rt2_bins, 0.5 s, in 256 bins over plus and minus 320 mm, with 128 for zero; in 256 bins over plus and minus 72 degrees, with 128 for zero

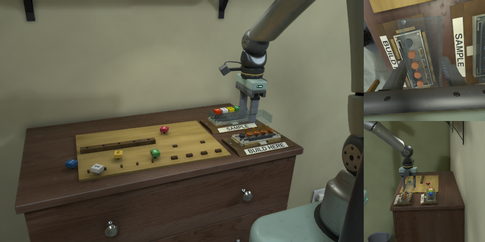R 466 4 88, 0 1 -100, 99 -11 0, 58. Base. Camera -296 517 433, 86 -33 -38, -35 -94 2

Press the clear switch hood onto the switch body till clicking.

0 119 120 122 128 127 140 161 128 128 128
